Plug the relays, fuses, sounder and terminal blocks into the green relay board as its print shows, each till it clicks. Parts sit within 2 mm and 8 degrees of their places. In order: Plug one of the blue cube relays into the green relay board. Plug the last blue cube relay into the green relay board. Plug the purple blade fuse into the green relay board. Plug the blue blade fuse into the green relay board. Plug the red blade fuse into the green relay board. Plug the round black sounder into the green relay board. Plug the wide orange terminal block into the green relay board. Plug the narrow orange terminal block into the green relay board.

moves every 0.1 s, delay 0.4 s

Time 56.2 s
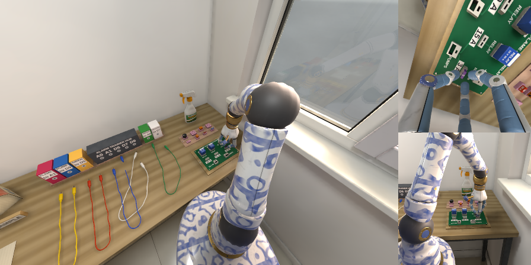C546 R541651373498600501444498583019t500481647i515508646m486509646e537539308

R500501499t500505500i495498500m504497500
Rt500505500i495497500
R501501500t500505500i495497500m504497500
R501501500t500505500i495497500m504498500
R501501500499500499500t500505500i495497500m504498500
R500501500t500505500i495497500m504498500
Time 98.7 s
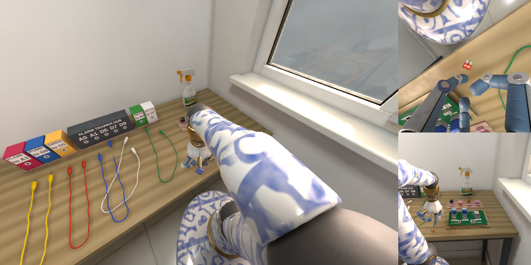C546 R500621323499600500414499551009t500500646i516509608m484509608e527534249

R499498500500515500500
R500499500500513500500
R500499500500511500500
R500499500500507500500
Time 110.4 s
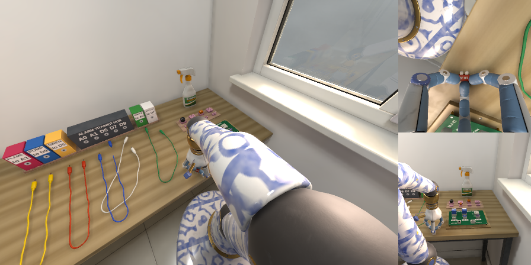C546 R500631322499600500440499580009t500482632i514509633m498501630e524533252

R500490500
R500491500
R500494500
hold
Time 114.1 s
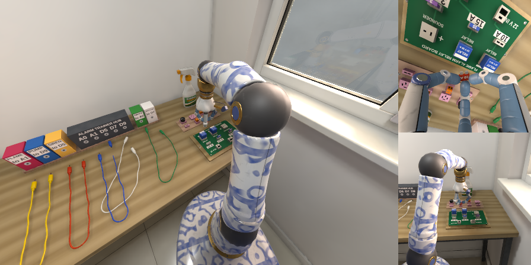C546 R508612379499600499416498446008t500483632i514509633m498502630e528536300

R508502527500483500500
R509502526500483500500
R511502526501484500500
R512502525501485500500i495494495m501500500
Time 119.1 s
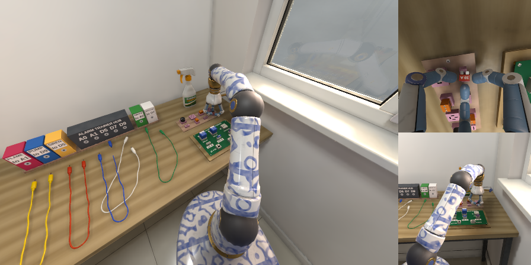C546 R521628412499600498492498400027t500474633i521513632m488507631e536558334

R500480500
R500478500
R500477500
R500480500
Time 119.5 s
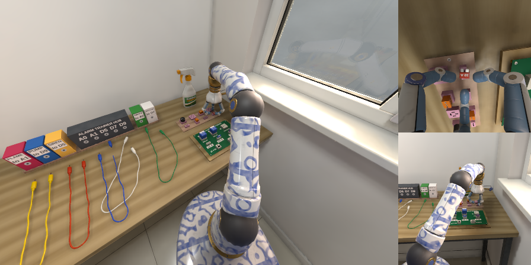C546 R521625413499600498492498400034t500475633i522512633m479512632e536558334

R500484500
R500489500
R500494500
R500497500
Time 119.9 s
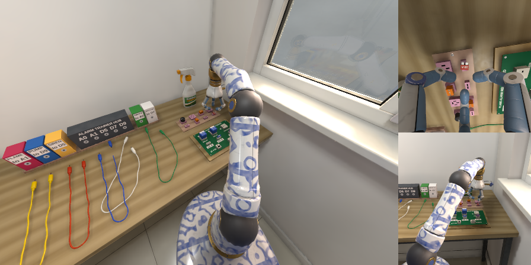C546 R521616413499600498492498400034t500475633i522512633m479512632e535558333

hold
hold
hold
Rt500498502i502501502m498501502
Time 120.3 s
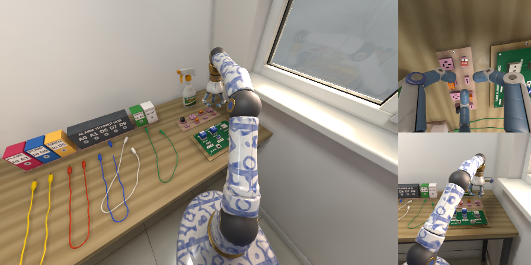C546 R521611413499600498492498400034t500475633i522512633m479512632e534558334

Rt500487510i512507510m487507511
Rt500469515i530518515m469518516
Rt500452512i541524512m459524513
Ri537522504m463522504
Rt500474499i524513499m476514498
Rt500488498i511506498
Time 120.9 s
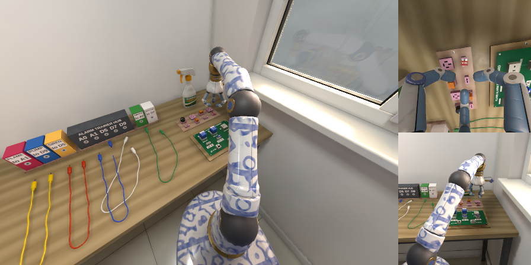C546 R521611413499600498492498400040t500471636i524514636m476514635e534558334

Rm496502499
Rt500496499
hold
Rt500501499i498499500m495503497
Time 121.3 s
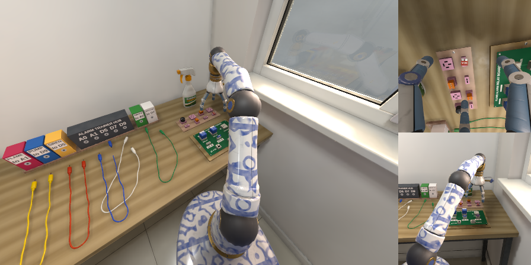C546 R521611413499600498492498400138t500424648i567539648m433539648e534558334

Rt500515505i489494504
hold
Rt500515505i489494504m498501499
Rt500516504i489494503
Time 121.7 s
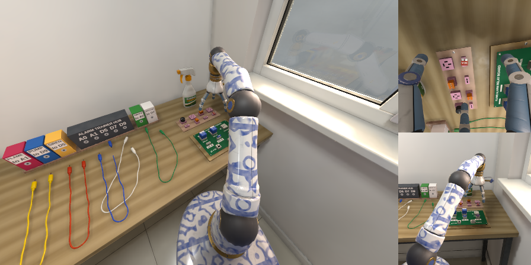C546 R521611413499600498492498400142t500417647i571541647m429541647e534558334

Rt500516503i489494502
Rt500516502i489494502
Rt500515501i489493501
Rt500512500i489493501
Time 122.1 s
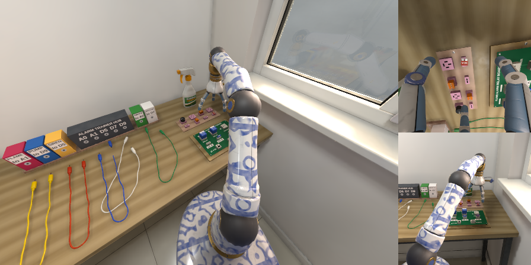C546 R521611413499600498492498400135t500432651i561535650m424544644e534558334

Rt500509499i489493500
Rt500507499i489494500
Rt500506499i489494499
Rt500506499i491495499
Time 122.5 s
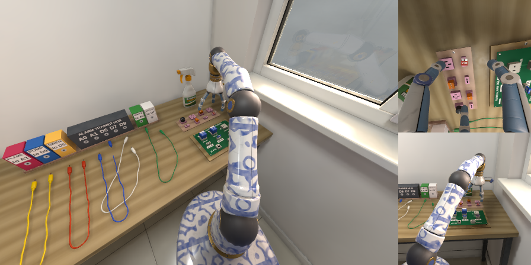C546 R521611413499600498492498400113t500451654i549528653m424544644e534558334

R500500500500506500500t500506498i493496498
R500500500500516499500t500505498i495497498
R500499500500528499500t500505497i496498498
R501499500500539500500t500506497i496498498
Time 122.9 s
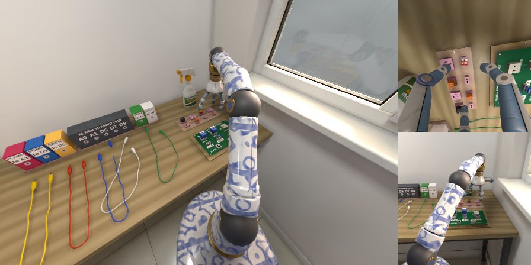C546 R521611413499600498492498400096t500461653i536521653m424544644e534558334

R501500500500547500500t500507497i496498498
R500500500500551499500t500507497i496498498
R500500500500552499500i496498498
R500499500500553500500i497498498
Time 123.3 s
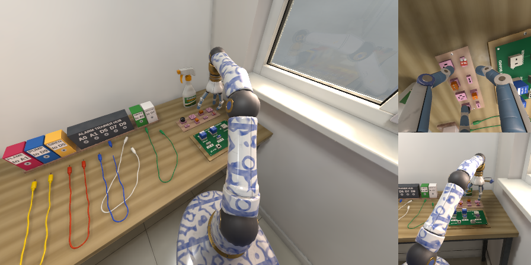C546 R521611413500600498471498404085t500468651i528516651m424544644e533558334

R500500500500553500500
R500500500500553499500
R500500499500553499500
R500500500500553500500
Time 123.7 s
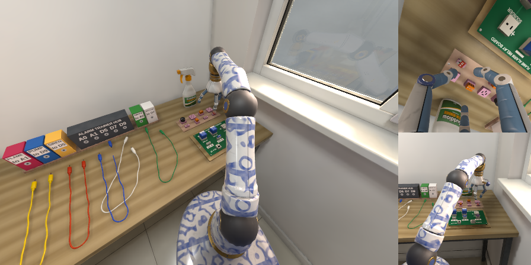C546 R521611413499600498416498446077t500476647i524514648m424544644e531557333

R500500500500553500500
R501500500500552500500
R500499499500551500500
R500499500500550499500
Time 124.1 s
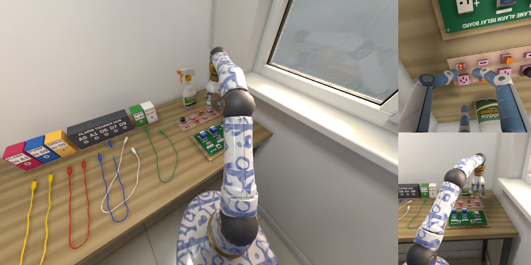C546 R521611413499600499402499519075t500477647i522513647m424544644e529557333

R500499500500546499500
R500500500500541500500
R501500499500533500500
R500500500500525500500
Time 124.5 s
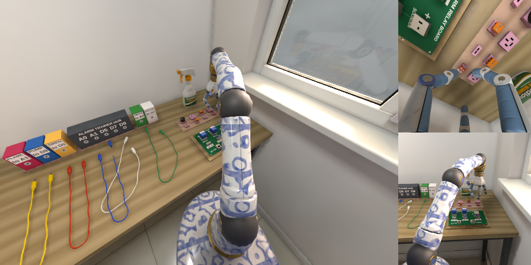C546 R521611413499600499434500575075t500477647i522513647m424544644e526556332

R500499500500516500500
hold
R500500500
hold
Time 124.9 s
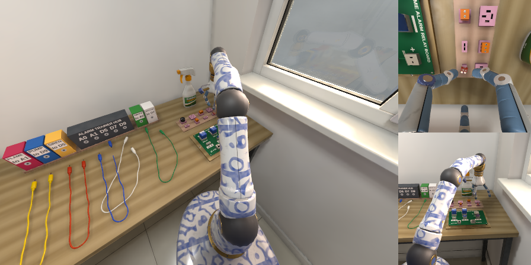C546 R521611413499600500496500600075t500477647i522513647m424544644e524556332

hold
Rm504498502
Rm506497503
hold
Rm504498502
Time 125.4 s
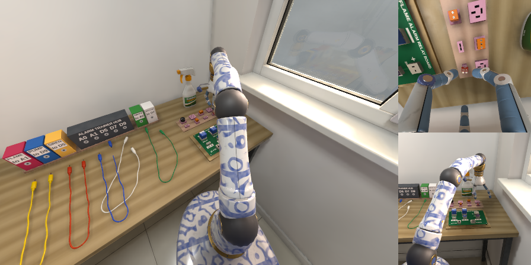C546 R521611413499600500511501599075t500477647i522513647m424544644e524556332

Rm503498501
hold
hold
Rm502499500
Rm502499500
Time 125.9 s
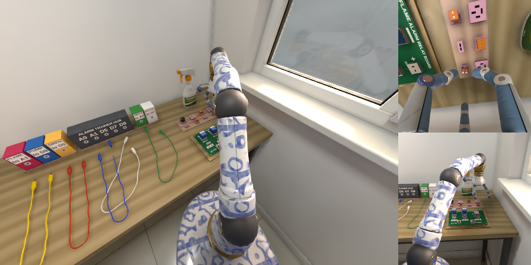C546 R521611413499600500510501599070t500477647i522513647m430541647e524556332

Rm502499500
Rm503498500
hold
R500500500500500499500m503498500
R500501500502500495500m503498500
R501502500504500490500m504498500
R502505500506501486500m504498500
R502508501507501484500m504498500
R501510501508500483500m504498500
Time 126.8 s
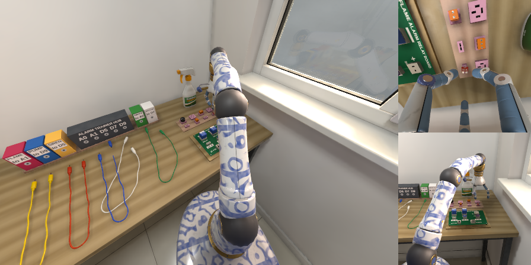C546 R521611413500600500510500599065t500477647i522513647m437537647e523556332

R502512501508500482500m504498500
R501512500508501482500m504498500
R500512500508501483500m503498500
R499509500507500484500m503498500
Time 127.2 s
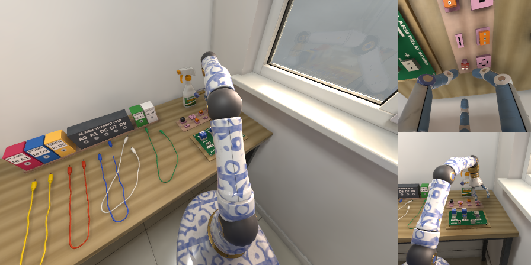C546 R522613413517598507511491599062t500477647i522513647m441534647e518553327

R498507500506500487500m503498500
R499505500504500491500
R500504499
hold
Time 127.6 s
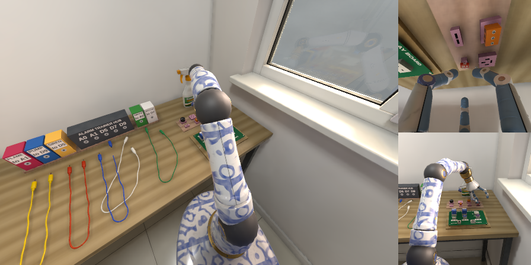C546 R523618414540590518508478597058t500477647i522513647m445532647e510551323

hold
hold
hold
hold
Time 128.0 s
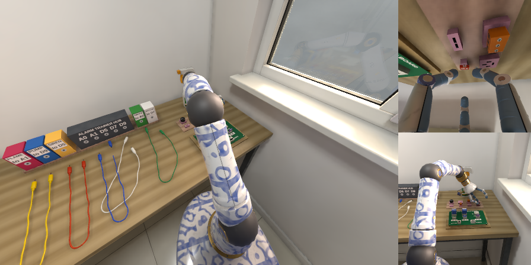C546 R523620414552582523504471596056t500477647i522513647m448530647e505551321

R500502500
R500504500
R500505500
R500505500
R499506500
R499505501501500500500
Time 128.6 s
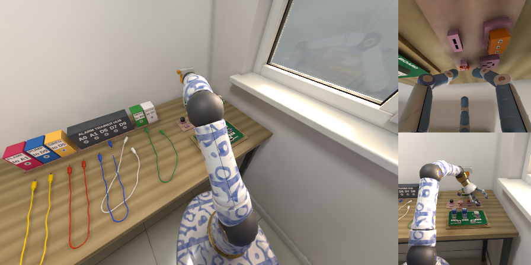C546 R523621414552582523504471596056t500477647i522513647m448530647e505551321

R500504501
R500502500
Rm500500499
R500501500
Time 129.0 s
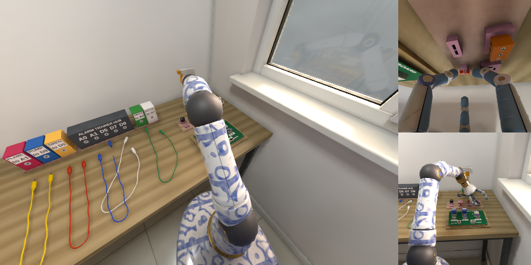C546 R523623414552582523504471596056t500477647i522513647m448530647e504552322

Ri502499501
Ri503499501
Ri504499501
Ri506499501
Ri507499501
R501501499i507499501
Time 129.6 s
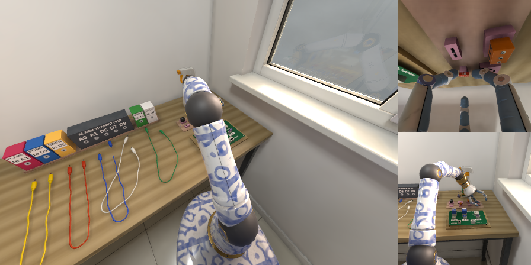C546 R523624414552582523504470595055t500477647i520512647m448530646e504552322

Ri508500501
R500502499
Ri506500501
hold
Ri505500502
Ri504500502
Ri502500502
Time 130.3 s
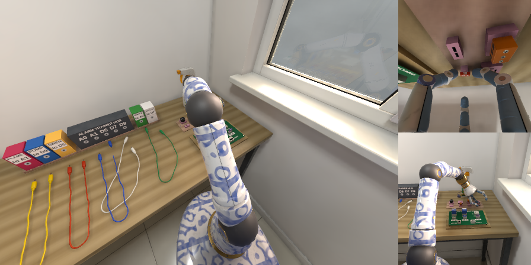C546 R523624414552582523504470595056t500477647i522512646m448530646e504552321

Rt500506500i499498501
Ri496497501
Ri496497501
Ri496497500
Rt500501499i496497500
Ri495496500
Rt500502498
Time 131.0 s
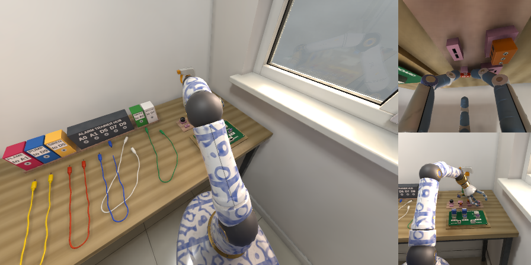C546 R523624413552582523504470595052t500481647i519511647m448530646e504552321

hold
Rt500503498
Rt500504498
hold
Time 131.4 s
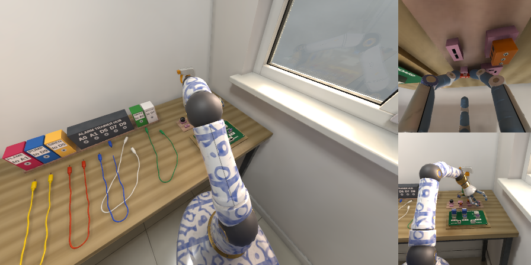C546 R523625414552582523504470595049t500482647i516510649m448530646e504552321

hold
Rt500500502i496496497
Rt500501502
hold
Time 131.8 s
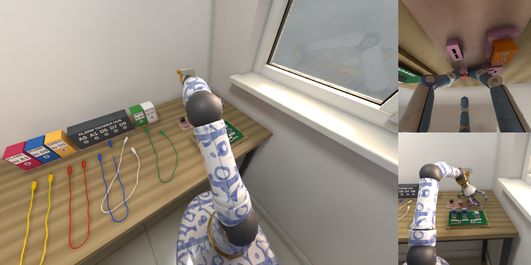C546 R523625414552582523504470595048t500483646i516510650m448530646e504552321

Rt500504500
Rt500505498
Rt500507497
hold
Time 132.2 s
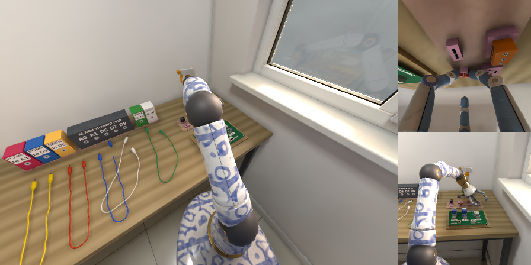C546 R523625414552582523504470595048t500481648i514509648m448530646e504552321

hold
hold
R500498500
R500496500
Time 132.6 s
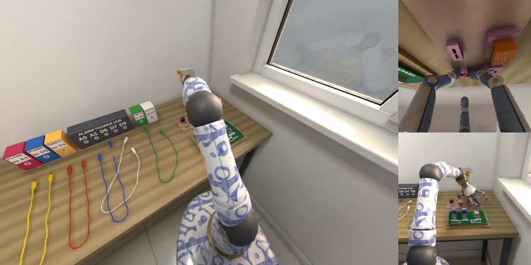C546 R523625414552582523504470595048t500483648i515510648m448530646e504552321

R500494500
R501493500
R501491499
R500489499
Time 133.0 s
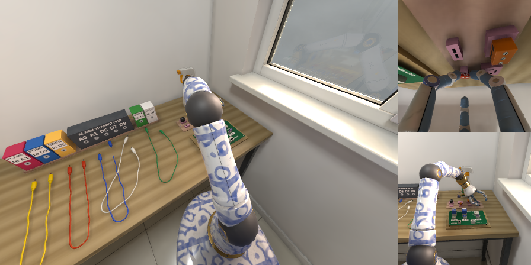C546 R523624414552582523504470595047t500484647i515511649m448530646e504552321

R500489500
R500490501
R500493500
R500495500
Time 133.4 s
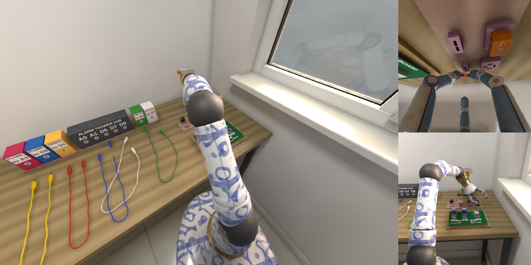C546 R523622413552582523504470595047t500484647i515511649m448530646e505551321

hold
hold
hold
R500500500500504502500
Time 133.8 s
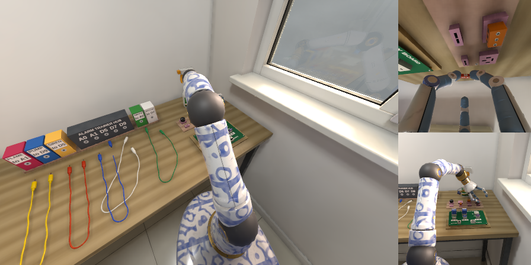C546 R523617413552582523504470595047t500484647i515511649m448530646e505551320

R500500501501509504500
R500500501501512506500
R500500502502513506500
R499500502502514507500
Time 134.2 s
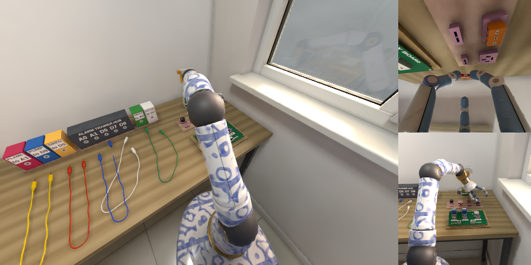C546 R523617414552582523505470595047t500484647i515511649m448530646e505551320

R499500503502514508500
R499500503502515508500
R499500503502516508500
R499501504502517508500
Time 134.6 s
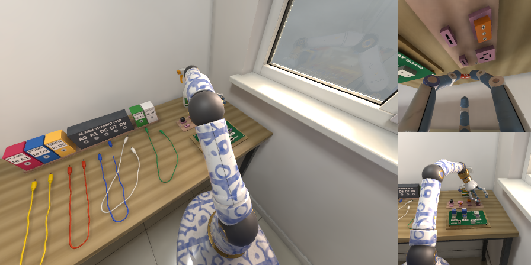C546 R523617414548586516523470592047t500484647i515511649m448530646e506553323

R499502504502517509500
R499502504502518509500
R499502503503518509500
R499503503503518509500
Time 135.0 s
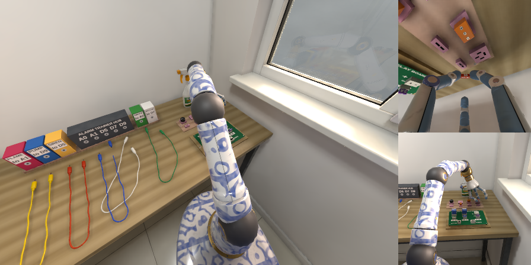C546 R522617415541591508547471584047t500484647i515511649m448530646e507557328

R499503502502517509500
R500503502502517509500
R501503501502517509500
R501503500502517509500
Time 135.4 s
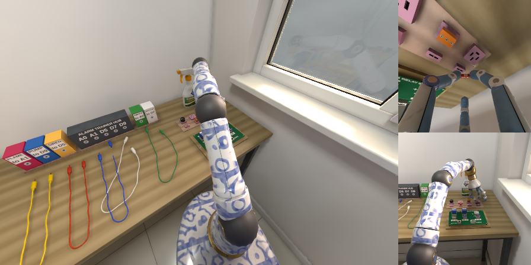C546 R521618416530595503570476568047t500484647i515511649m448530646e510561333

R501503500502516508500
R501502500502516508500
R501501500502515508500
R501501500502513507500
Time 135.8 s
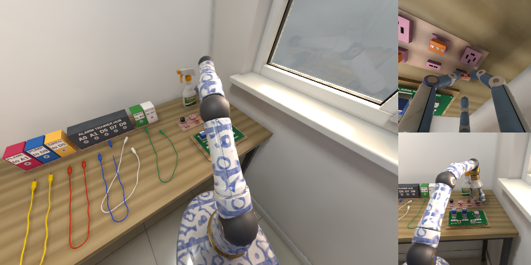C546 R521620417518598499587485547047t500484647i515511649m448530646e513563336

R501501500502512506500
R500501500502510505500
R501501500501508504500
hold
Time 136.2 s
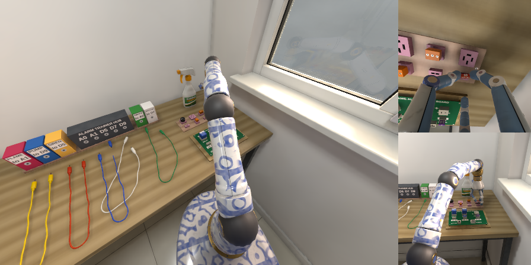C546 R521621417506600499596494526047t500484647i515511649m448530646e517562336

R500501500
hold
hold
hold
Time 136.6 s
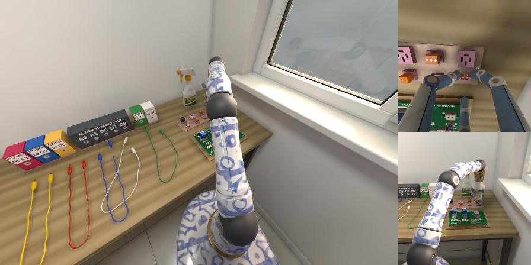C546 R521621417500600500599500514047t500484647i515511649m448530646e518561335

R500503499
R500506499
R500507499
R500506500
R500505500
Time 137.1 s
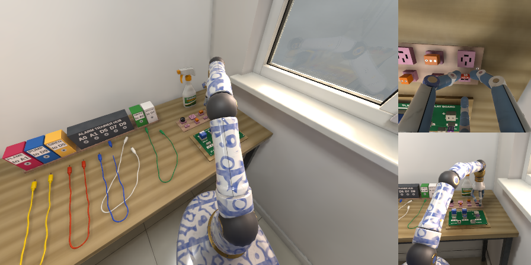C546 R521622417500600500599500513047t500484647i515511649m448530646e518561335

R501503499
R501501498
R502500497
R502499497
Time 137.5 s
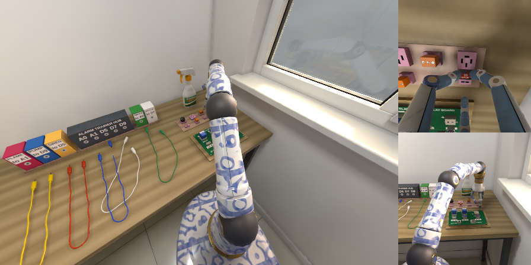C546 R520624417500600500599500513047t500484647i515511649m448530646e518561335

R502497497
R502497497
R503498496
R503498496
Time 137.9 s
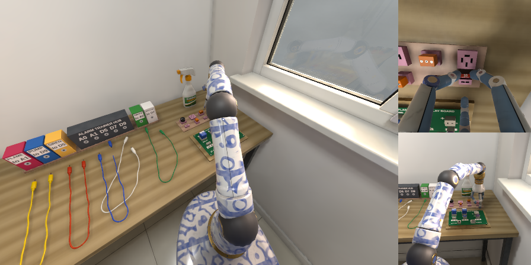C546 R521625416500600500599500513048t500484647i515511649m448530646e518560334

R503498496
R502499496
R502499496
R502499497
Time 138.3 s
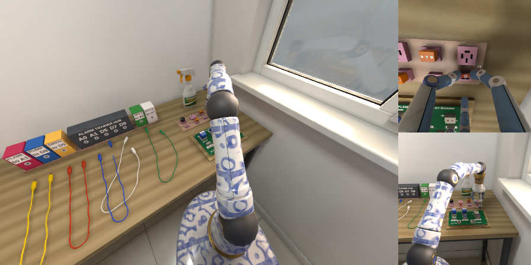C546 R522624415500600500599500513048t500484647i515511649m448530646e518558333

hold
R500500501
R498500502
R498499503
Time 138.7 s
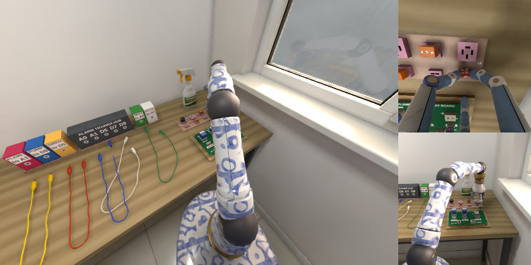C546 R523624413500600500599500513048t500484647i516511649m448530646e519557332

R498498503
R499497502
R499495501
R500495500
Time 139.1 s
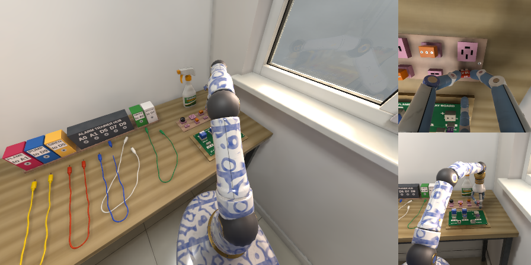C546 R523624413500600500599500513048t500484647i516511649m448530646e519557332

R501496499
hold
hold
hold
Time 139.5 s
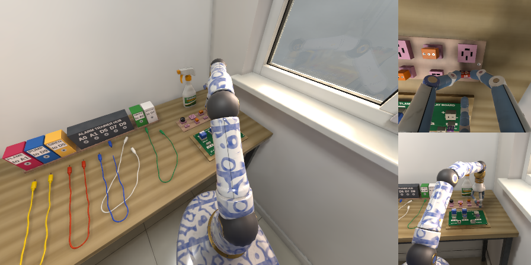C546 R522622414500600500599500513048t500484647i516511649m448530646e519558333

R501499498502501498500
R501499496504502495500
R501499495504502494500
R502499496504502494500
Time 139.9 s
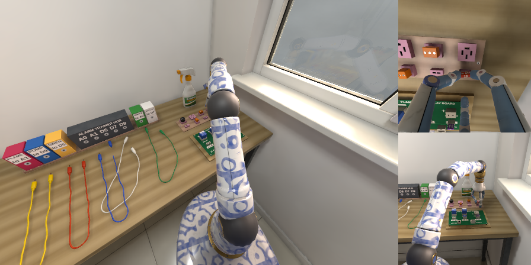C546 R522622414500600500599500513048t500484647i516511649m448530646e519558332

R502500496504502495500
R501500496503502496500
hold
hold
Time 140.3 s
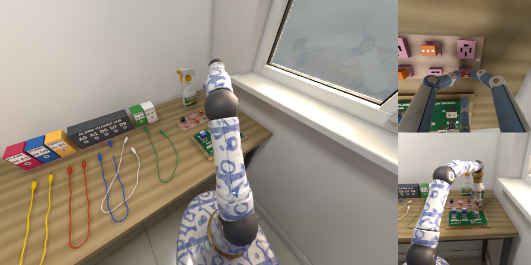C546 R523621413505600504599494511048t500484647i516511649m448530646e517555329

R500500500500500499500
hold
hold
hold
